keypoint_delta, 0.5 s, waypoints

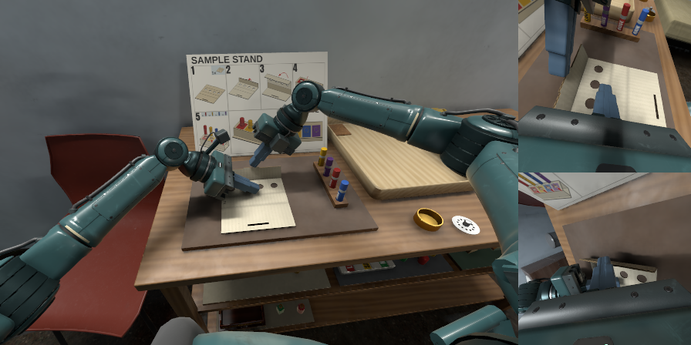R -12 349 465, -57 82 -2, 81 57 14, 0. L -14 381 396, 81 57 12, 14 1 -99, 0. Base. Head -18 40. Camera 410, 0 64 77, 100 0 0

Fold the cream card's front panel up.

R502514475502501494502501494 L502513497494509497494510497 B500500500 E501500
